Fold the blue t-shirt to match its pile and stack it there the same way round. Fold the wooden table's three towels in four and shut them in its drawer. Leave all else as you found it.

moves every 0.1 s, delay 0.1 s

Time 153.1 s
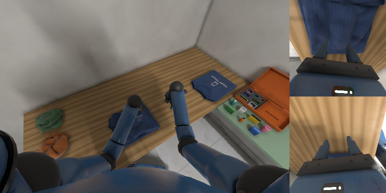C554 R544692366500599511551509415057e549649281 L488692341501599512456490589056e453656265 E503554

R513500513499487498500 L542502486497484496500
R511500511499488498500 L539502488497485496500
R508500509499491498500 L532501490498488497500
R505500506500494499500 L523500492499491498500
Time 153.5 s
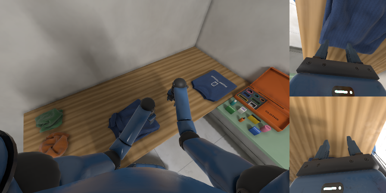C554 R550693371501600509567506426057e551646287 L506693335504599509435495576056e458655267 E503554

R502500503500497499500 L512500495499495498500
L503500498
hold
hold
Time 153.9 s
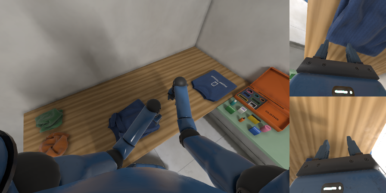C554 R552693373502600509571504430057e551645289 L512693333505600508428498570056e460654268 E503554

L500500500
B500498503
B499493509
B499487516
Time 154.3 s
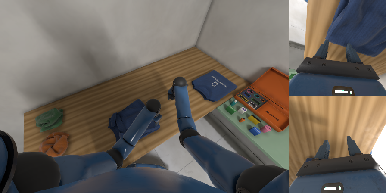C554 R552693373503600509571504430057e551645288 L512693333506599508428498570056e461654268 E503554

B498482521
B498478527
B498473533
B498469539
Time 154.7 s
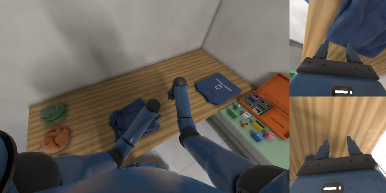C554 R552693373503600509571504430057e551645288 L512693333506599508429498570056e460654269 E503554

B498464544
B498461549
B498457554
B497454558
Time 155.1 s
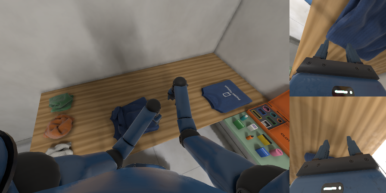C554 R552693373503600509571504430057e551645288 L512693333506599508429498570056e460654269 E503554

B497450561
B497448564
B498446567
B498445569
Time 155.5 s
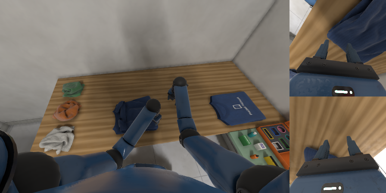C554 R552693373503600509571504430057e550645288 L512693333506599508429498570056e459654270 E503554

B498443571
B498441573
B498441574
B497441574
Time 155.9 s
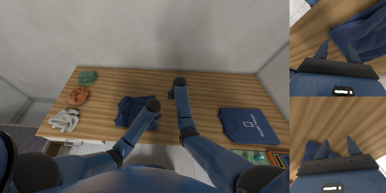C554 R552693373503600509571504430057e550645288 L512693333506599508429498570056e459654270 E503554

B497442573
B498442572
B498443570
B498445568
